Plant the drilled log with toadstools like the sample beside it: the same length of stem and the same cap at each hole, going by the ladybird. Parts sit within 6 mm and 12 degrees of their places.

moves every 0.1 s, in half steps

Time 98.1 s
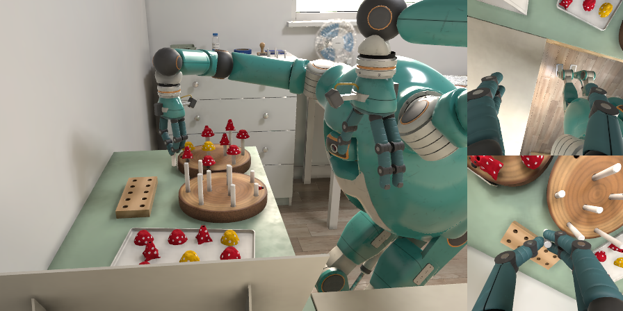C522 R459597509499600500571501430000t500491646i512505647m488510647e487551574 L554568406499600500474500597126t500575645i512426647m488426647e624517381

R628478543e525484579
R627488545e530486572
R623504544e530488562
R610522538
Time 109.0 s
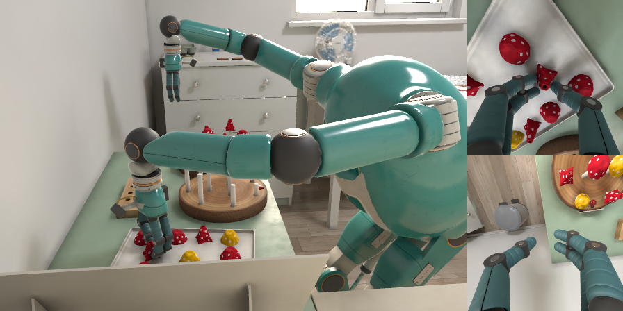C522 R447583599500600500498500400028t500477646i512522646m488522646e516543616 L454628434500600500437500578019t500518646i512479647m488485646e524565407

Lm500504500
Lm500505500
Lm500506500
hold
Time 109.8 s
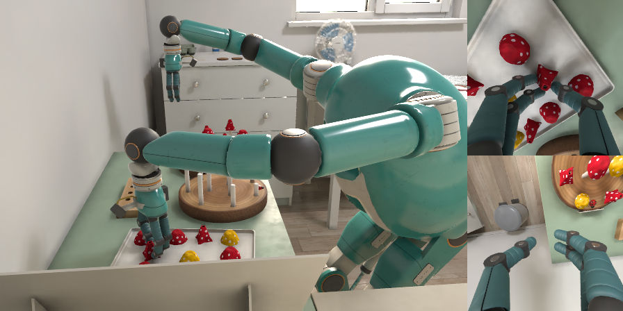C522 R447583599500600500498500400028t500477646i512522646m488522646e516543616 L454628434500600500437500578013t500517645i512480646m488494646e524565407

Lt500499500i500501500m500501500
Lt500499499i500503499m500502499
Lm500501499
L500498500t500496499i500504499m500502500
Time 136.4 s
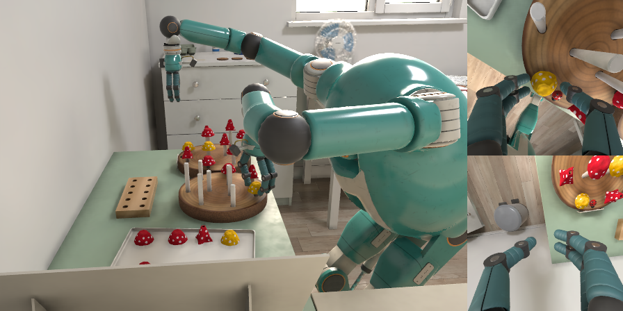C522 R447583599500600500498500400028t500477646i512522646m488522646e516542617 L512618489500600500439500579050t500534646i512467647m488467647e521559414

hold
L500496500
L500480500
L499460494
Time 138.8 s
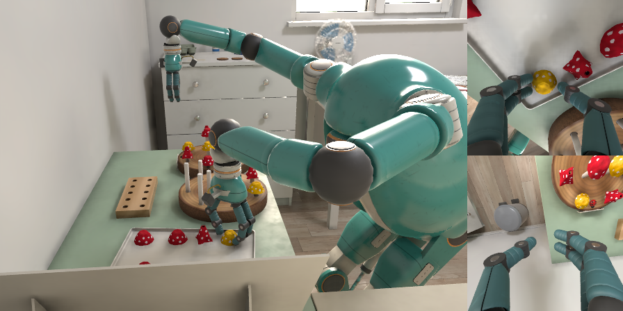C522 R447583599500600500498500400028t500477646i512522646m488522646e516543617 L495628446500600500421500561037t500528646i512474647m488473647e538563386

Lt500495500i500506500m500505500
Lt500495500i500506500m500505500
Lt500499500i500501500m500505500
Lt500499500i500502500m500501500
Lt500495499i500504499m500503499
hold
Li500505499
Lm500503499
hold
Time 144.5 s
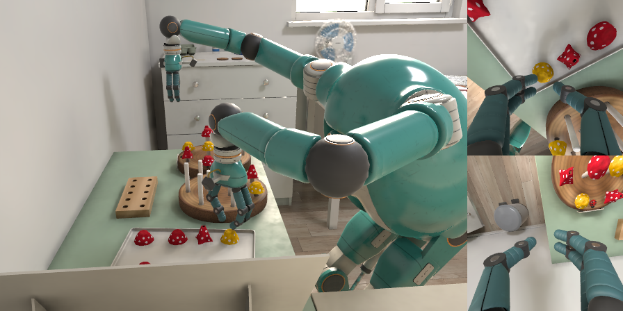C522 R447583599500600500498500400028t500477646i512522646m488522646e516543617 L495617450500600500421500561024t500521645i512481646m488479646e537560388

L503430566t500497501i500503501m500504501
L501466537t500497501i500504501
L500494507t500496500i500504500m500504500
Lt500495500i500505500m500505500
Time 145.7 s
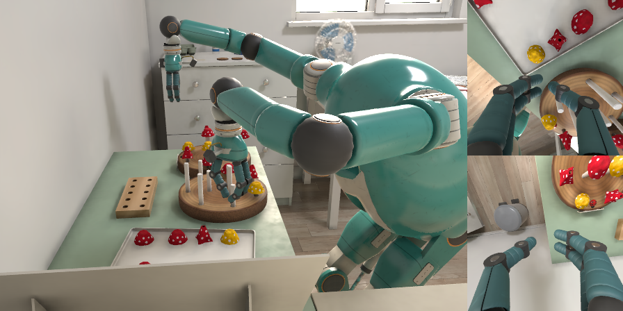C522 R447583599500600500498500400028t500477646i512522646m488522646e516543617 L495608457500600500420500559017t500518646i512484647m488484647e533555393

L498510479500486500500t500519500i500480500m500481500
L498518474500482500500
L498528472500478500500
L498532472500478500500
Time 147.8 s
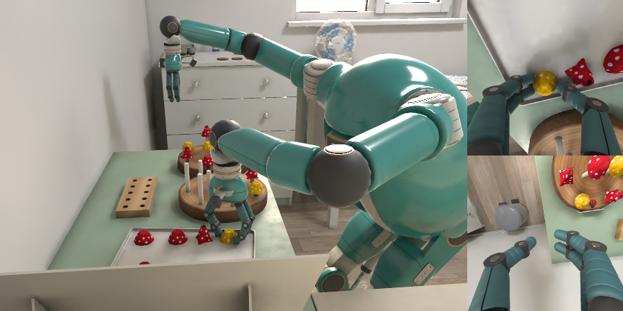C522 R447583599500600500498500400028t500477646i512522646m488522646e516543617 L494628447499600500408500539032t500525646i512476647m488477647e538565386

Lt500497499i500503499m500502499
Lt500495498i500504498m500503498
Lt500494498
Li500504499m500503499
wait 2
L501488498
L502470501
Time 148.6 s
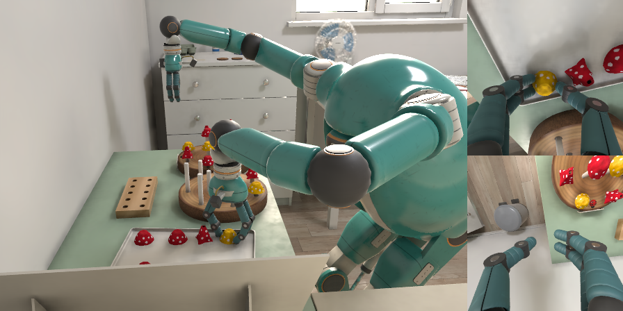C522 R447583599500600500498500400028t500477646i512522646m488522646e516543617 L494628447500600500408500539031t500525645i512477647m488477646e538564386

L500438510
L502416526
L501410554e470452535
L501416582e456450559
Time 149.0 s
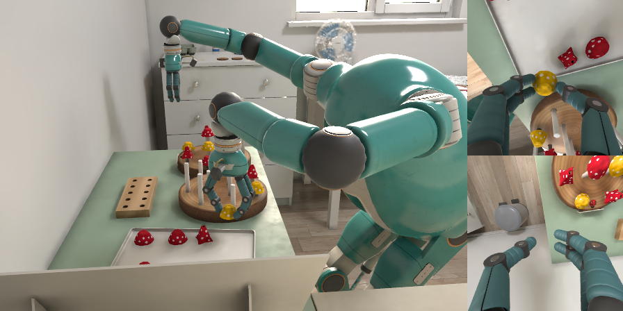C522 R447583599500600500498500400028t500477646i512522646m488522646e516543617 L495612453499600500408499538031t500525645i512477647m488477646e535557390

L502430602
L502444612
L503460617
L504470620
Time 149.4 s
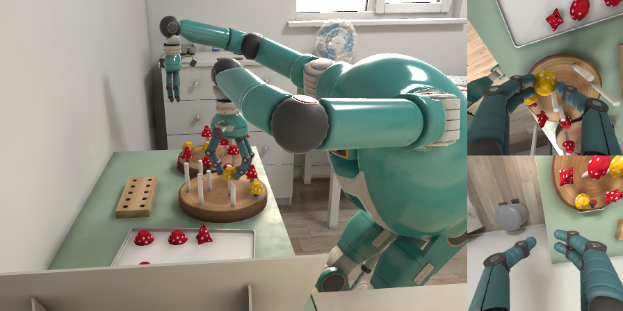C522 R447583599500600500498500400028t500477646i512522646m488522646e516542617 L495599476500600500408500538031t500525645i512477647m488477646e524549408

L504488623
L504504623
L502520612
L501530593
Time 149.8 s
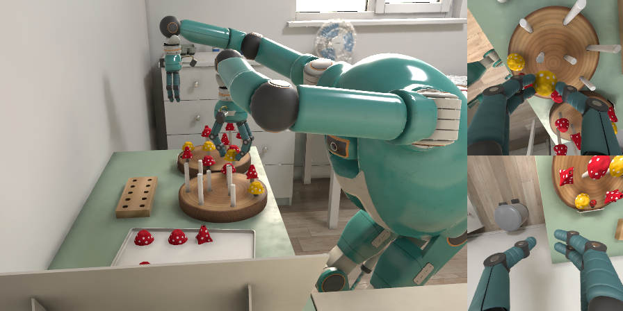C522 R447583599500600500498500400028t500477646i512522646m488522646e516542617 L496599499500600500408500538031t500525645i512477647m488477646e517548431

L501532564
L501526537
L500514514
hold
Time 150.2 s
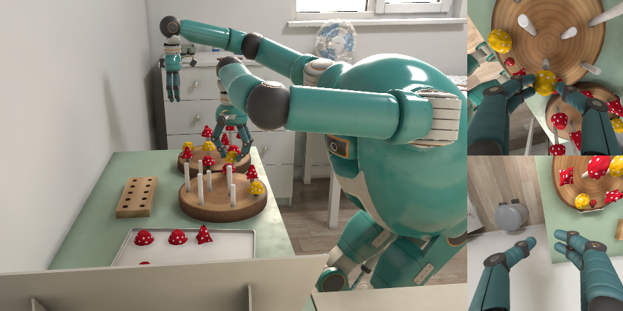C522 R447583599500600500498500400028t500477646i512522646m488522646e516542617 L497605512500600500408500538031t500525645i512477647m488477646e516551440

L500500500
hold
hold
L498500496
L497500490
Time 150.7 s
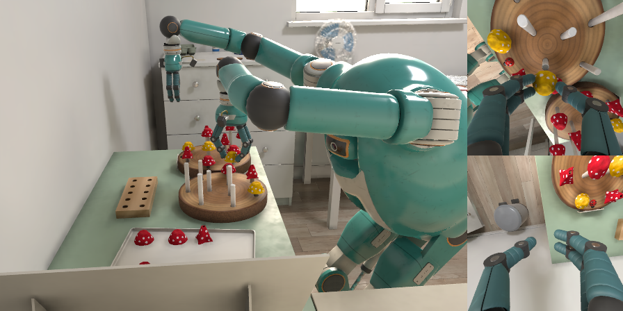C522 R447583599500600500498500400028t500477646i512522646m488522646e516542617 L496605511500600500408500538031t500525645i512477647m488477646e516551439

L496500488
L495500489
L495500489
L495500489
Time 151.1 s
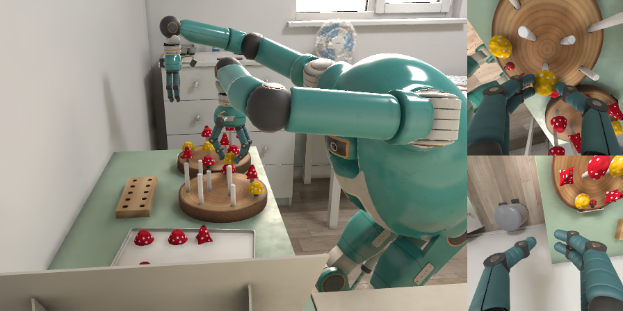C522 R447583599500600500498500400028t500477646i512522646m488522646e516542617 L495605509500600500408500539031t500525645i512477647m488477646e516551437

L495502489
L495502489
L497502490
L497504490
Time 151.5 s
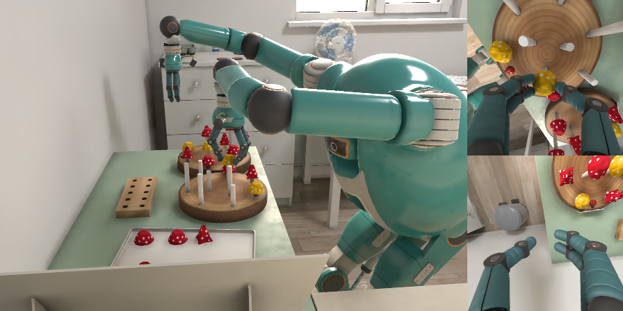C522 R447583599500600500498500400028t500477646i512522646m488522646e516542617 L494605507500600500408500538031t500525645i512477647m488477646e517551435

L496506492
L498510496
L498512499
L500512500
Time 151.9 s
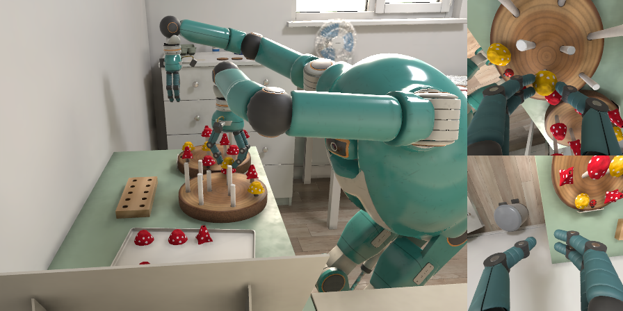C522 R447583599500600500498500400028t500477646i512522646m488522646e516542617 L494607506500600500408500538031t500525645i512477647m488477646e517553434

L500510500
L500510500
L500512500
L500512500
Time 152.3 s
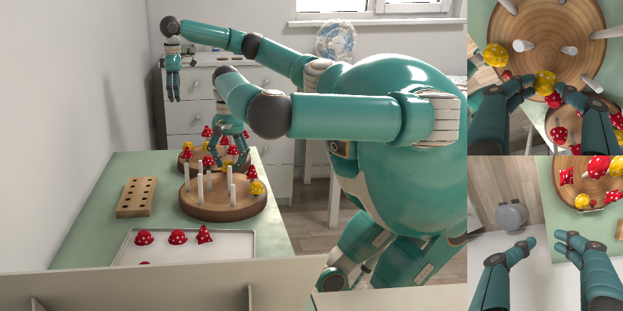C522 R447583599500600500498500400028t500477646i512522646m488522646e516542617 L494610506500600500408500538031t500525645i512477647m488477646e516554434

L500512500
L500510500
L500510500
hold
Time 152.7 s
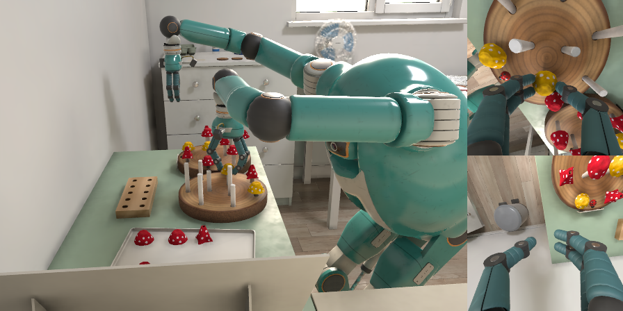C522 R447583599500600500498500400028t500477646i512522646m488522646e516542617 L494612506500600500408500538031t500525645i512477647m488477646e516555434

hold
L500500500
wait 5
Lt500497499i500502499m500501500
Lt500501500i500501500m500501500
Lt500502500i500498500m500498500
Lt500503500i500497500m500497500
Lt500504500i500496500m500495500
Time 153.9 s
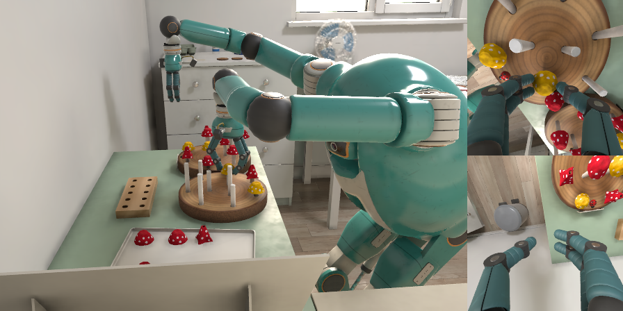C522 R447583599500600500498500400028t500477646i512522646m488522646e516542617 L494612506500600500408500538036t500527645i512474647m488475646e516555434

Li500496500
Li500497500m500497500
Lt500501500i500498500
L500490500m500499500
L500474500
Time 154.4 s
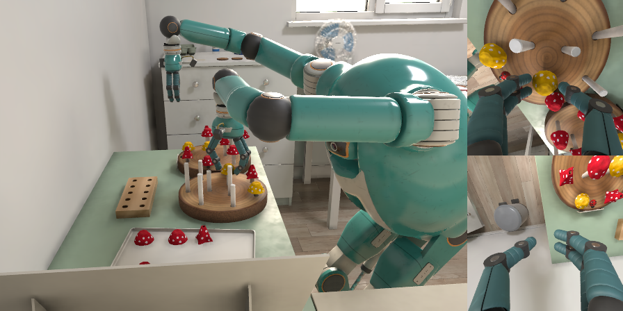C522 R447583599500600500498500400028t500477646i512522646m488522646e516542617 L494611506500600500408500539042t500530645i512471647m488471646e516555434

L501454491
L505438472500498500500
L505442437500494500500
L508466398500490500500
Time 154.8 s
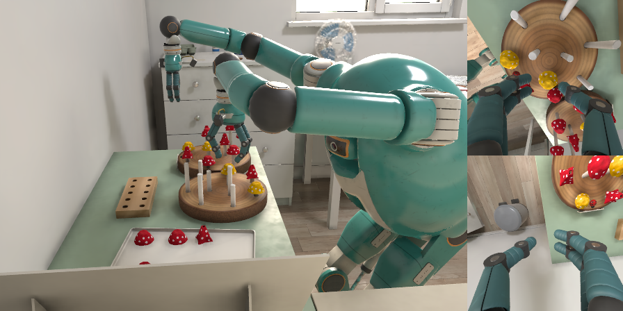C522 R447583599500600500498500400028t500477646i512522646m488522646e516542617 L495600499499600500407499537042t500530645i512471647m488471646e518549428

L511492373500486500500
L512508364498482499500
L512520364498480499500
L512528364498480499500
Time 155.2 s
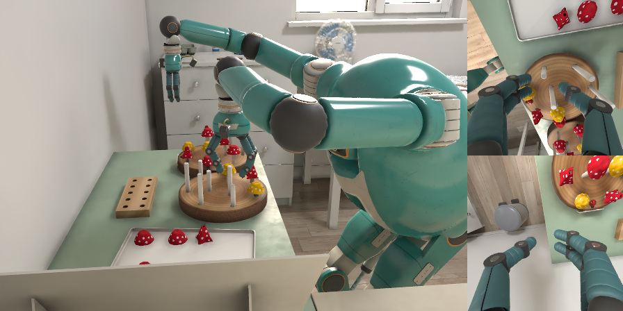C522 R447583599500600500498500400028t500477646i512522646m488522646e516542617 L497600471499600500403499525042t500530645i512471647m488471646e527550403

L511532366500480497500
L510534368501480498500
L510538368500480500500
L511540369498480499500e584506425
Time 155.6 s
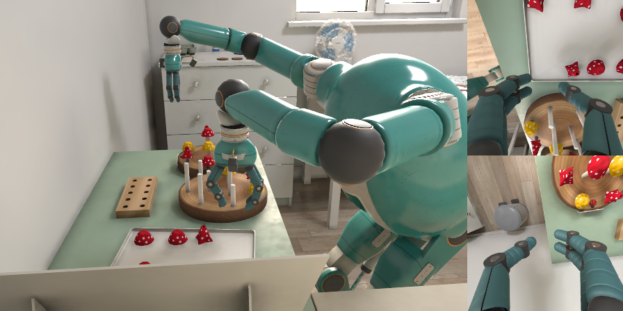C522 R447583599500600500498500400028t500477646i512522646m488522646e516542617 L499608442500600500401500510042t500530645i512471647m488471646e543554382

L511542373498482499500e582500438
L509540382500486500500
L507532403500490500500
L505526433
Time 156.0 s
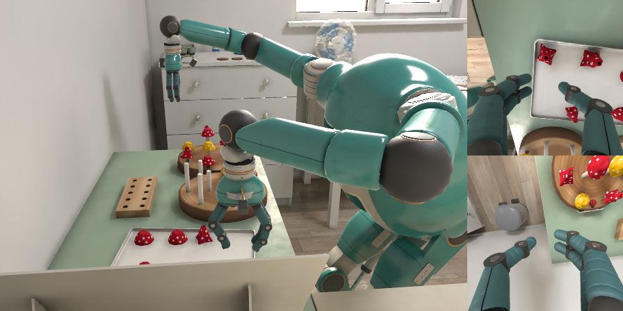C522 R447583599500600500498500400028t500477646i512522646m488522646e516542617 L501616417500600500400500499042t500530645i512471647m488471646e559555370

L502514465499498502500
L502506487
hold
hold
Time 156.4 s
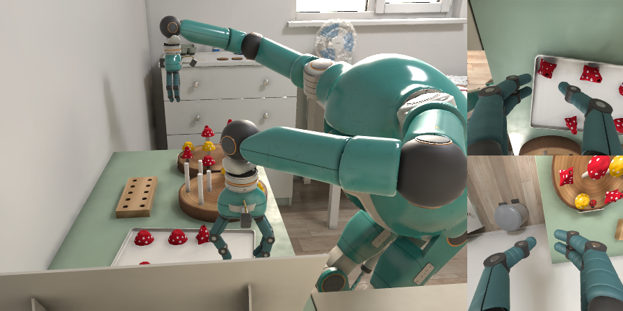C522 R447583599500600500498500400028t500477646i512522646m488522646e516542617 L501618412500600500400500498042t500530645i512471647m488471646e563555369

L494506501t500496500i500505500m500504500
L490516500501498498500t500495500m500505500
L491524499t500495500i500505500m500505500
L496528499t500495500i500506500m500505500
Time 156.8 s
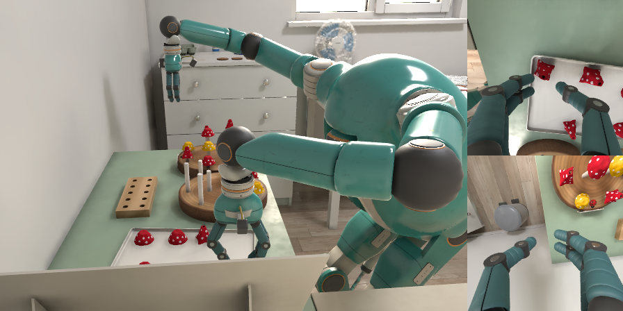C522 R447583599500600500498500400028t500477646i512522646m488522646e516542617 L500622412500600500400500497032t500525645i512476647m488476646e561557369

L500528500t500495500i500505500m500505500
L500524500t500495500i500506500m500505500
L500518500t500495500i500506500m500505500
L500512500t500495500i500506500m500505500
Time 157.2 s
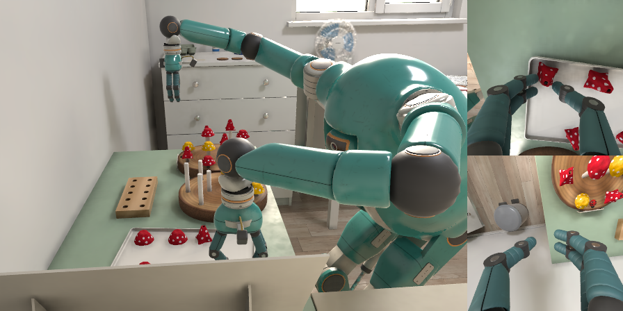C522 R447583599500600500498500400028t500477646i512522646m488522646e516542617 L500627412500600500400500497020t500519645i512483647m488482646e561559369

L500506500t500495500i500506500m500505500
Lt500501500i500501500m500505500
Lt500501500m500505500
Lm500505500
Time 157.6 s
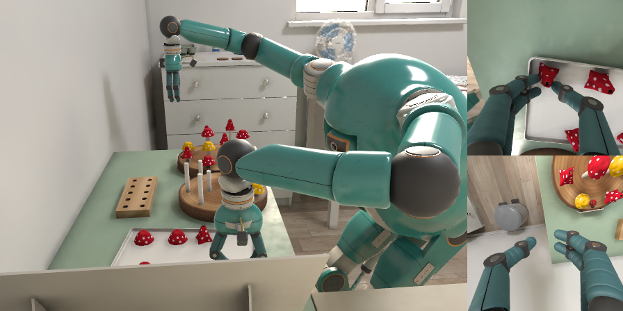C522 R447583599500600500498500400028t500477646i512522646m488522646e516542617 L500627412500600500400500497017t500519646i512483647m488487647e561559369

Lm500505500
Lm500505500
Lm500505500
Lm500505500
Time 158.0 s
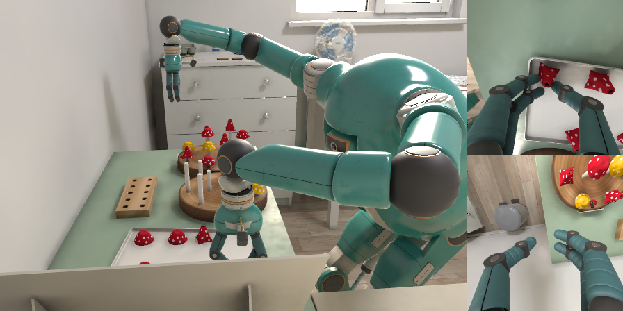C522 R447583599500600500498500400028t500477646i512522646m488522646e516542617 L500627412500600500400500497014t500519646i512483647m488493647e561559369

Lt500497499i500504499m500501499
Lt500495499m500501499
Li500505499
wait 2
L500486500
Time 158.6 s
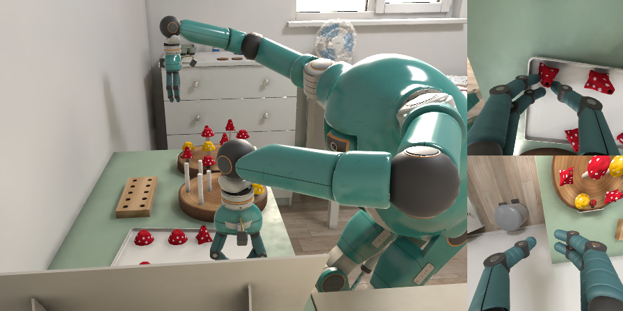C522 R447583599500600500498500400028t500477646i512522646m488522646e516542617 L500627412500600500400500497011t500517646i512484647m488494646e561559369

L498468506500502500500i500505498
L496448534500510500500
L492438568500518500500
L487436596498530499500e435480540
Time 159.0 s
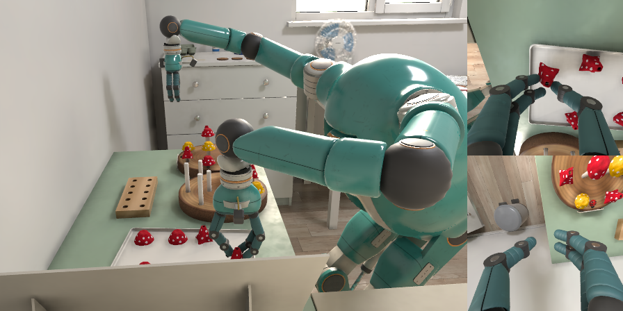C522 R447583599500600500498500400028t500477646i512522646m488522646e516542617 L499617419500600500400500504011t500517646i512484647m488494646e557557372

L484440613498540499500e426480550
L484446621500548500500e418484565
L484450623500554500500e421484571
L483456625500560500500
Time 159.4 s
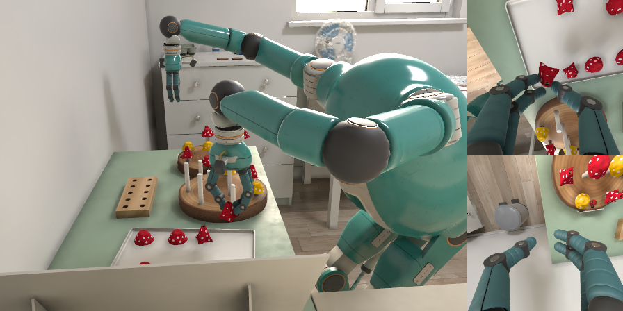C522 R447583599500600500498500400028t500477646i512522646m488522646e516542617 L496605444500600499407501538011t500517646i512484647m488494646e540553385

L482458627500562500500
L484464628501562498500
L483470629501560498500
L483478629502558501500
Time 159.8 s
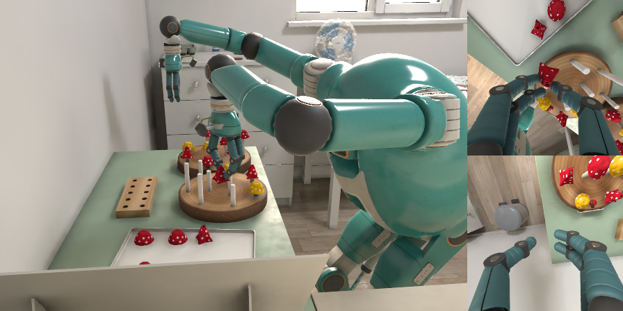C522 R447583599500600500498500400028t500477646i512522646m488522646e516542617 L493598469501600499430501571011t500517646i512484647m488494646e525550406

L483488629502552501500
L485508619502542501500
L487528598500530500500
L492536560502516501500
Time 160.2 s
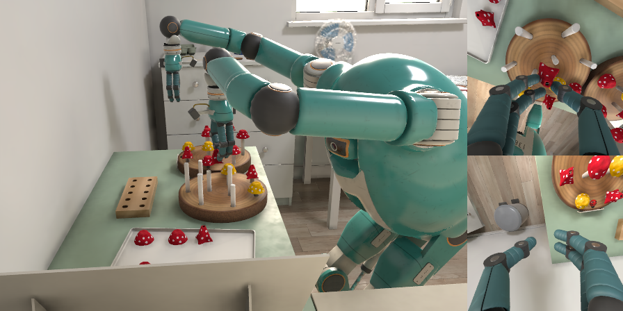C522 R447583599500600500498500400028t500477646i512522646m488522646e516542617 L489598497500600499461501592011t500517646i512484647m488494646e517550429

L496534527502506501500
L498522503
L500508500
hold
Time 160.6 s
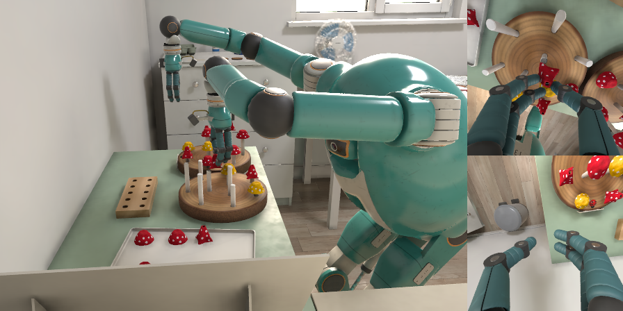C522 R447583599500600500498500400028t500477646i512522646m488522646e516542617 L489603501500600500463500593011t500517646i512484647m488494646e517553432

L500500500
hold
L495500497500502500500
L492500494
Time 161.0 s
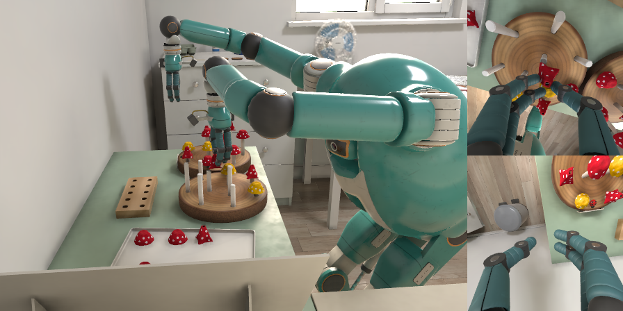C522 R447583599500600500498500400028t500477646i512522646m488522646e516542617 L488603500500600500464500593011t500517646i512484647m488494646e517553432

L491500491500502500500
L493502493500504500500
L492502494
L490500493500502500500
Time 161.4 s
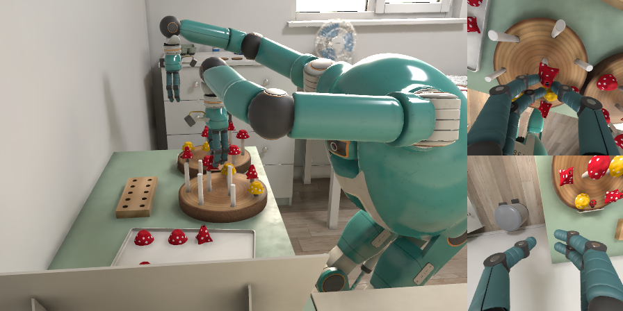C522 R447583599500600500498500400028t500477646i512522646m488522646e516542617 L486603499500600500466500594011t500517646i512484647m488494646e517553431

L490500493500502500500
L490500493500502500500
L492502494500502500500
L492504494
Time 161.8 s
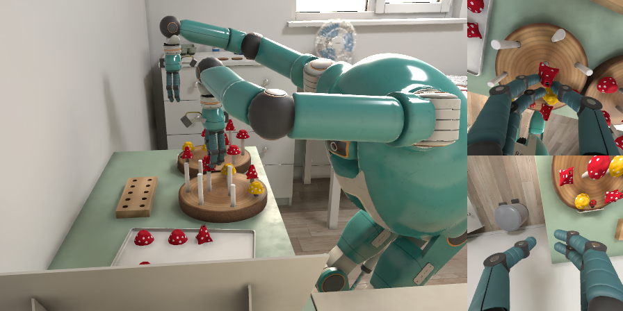C522 R447583599500600500498500400028t500477646i512522646m488522646e516542617 L485603498500600500467500594011t500517646i512484647m488494646e517553431

L492506494
L495508497
L498510499
L500512500
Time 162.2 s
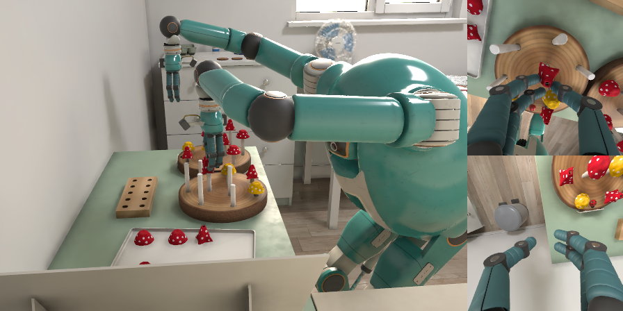C522 R447583599500600500498500400028t500477646i512522646m488522646e516542617 L483605497500600500467500594011t500517646i512484647m488494646e517554431

L500512500
L500512500
L500512500
L502512501
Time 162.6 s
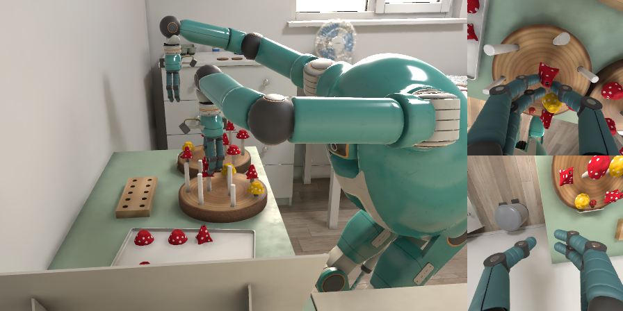C522 R447583599500600500498500400028t500477646i512522646m488522646e516542617 L483608497500600500467500595011t500517646i512484647m488494646e517555430

L502512501
L500508500
hold
L500500500
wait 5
Lt500498499i500503499
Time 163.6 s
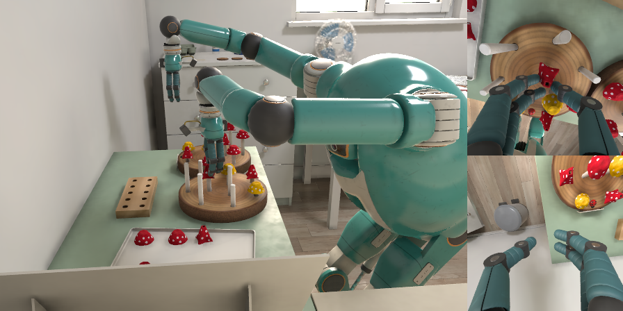C522 R447583599500600500498500400028t500477646i512522646m488522646e516542617 L484609497500600500467500595011t500517646i512484647m488494646e517556430

Lt500499500i500501500
Lt500501500i500499500m500499500
Lt500503500i500498500m500497500
Lt500504500i500496500m500496500
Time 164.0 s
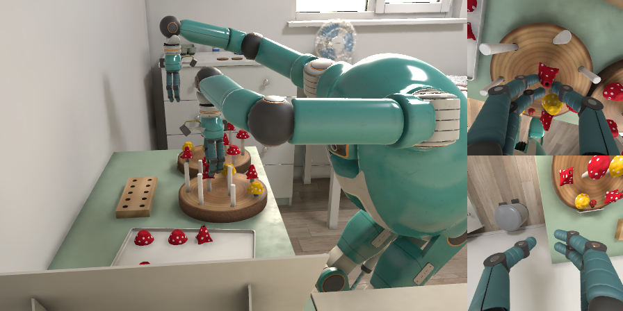C522 R447583599500600500498500400028t500477646i512522646m488522646e516542617 L484609497500600500467500595015t500519646i512482647m488493646e517556430

Lt500506500i500494500m500492500
Lt500512500i500487500m500480501
Lt500517500i500483500m500476501
Lt500512500i500488500m500479501
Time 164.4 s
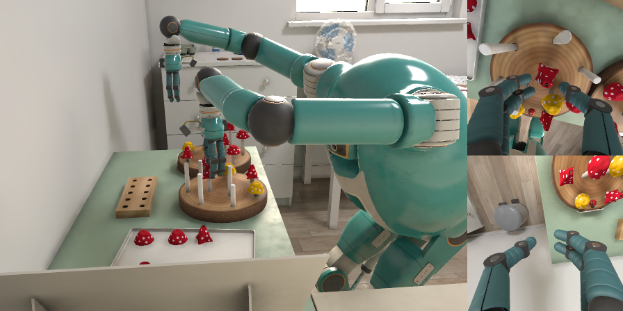C522 R447583599500600500498500400028t500477646i512522646m488522646e516542617 L484609497500600500467500595046t500534646i512468647m488473647e517556430

Lm500488500
hold
hold
L498496499
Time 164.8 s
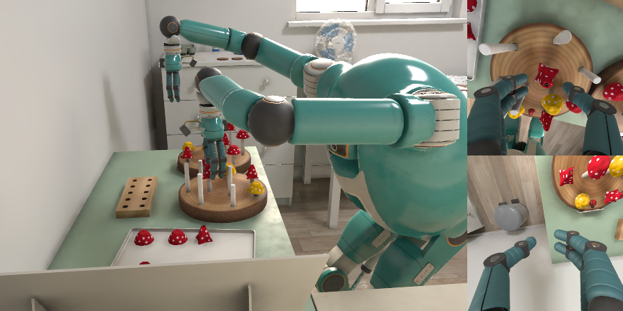C522 R447583599500600500498500400028t500477646i512522646m488522646e516542617 L484609497500600500467500595055t500537646i512465647m488465647e517556430

L500480500
L500462497
L497446490
L490444476
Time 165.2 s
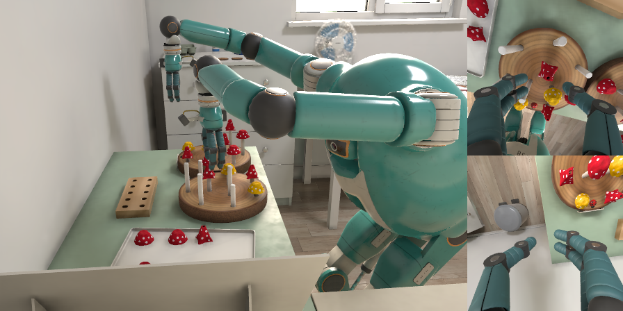C522 R447583599500600500498500400028t500477646i512522646m488522646e516542617 L483600495500600500467500595055t500537646i512465647m488465647e517552430

L477466445500496500500
L464496412500492500500
L455518390501490498500
L451526382501490498500
